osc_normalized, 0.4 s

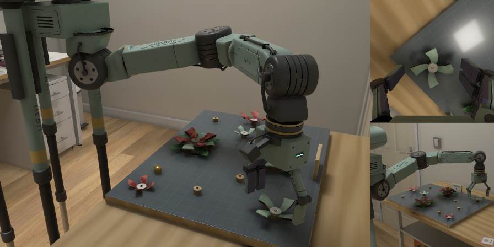R 802 -218 58, 0 0 -100, -81 59 0, 105. Base. Camera 874 -784 449, -38 84 -39, 91 41 0

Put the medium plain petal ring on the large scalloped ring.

[0.000, 0.000, -0.033, 0.004, -0.009, 0.003, -0.75, 0.000, 0.000, 0.000]
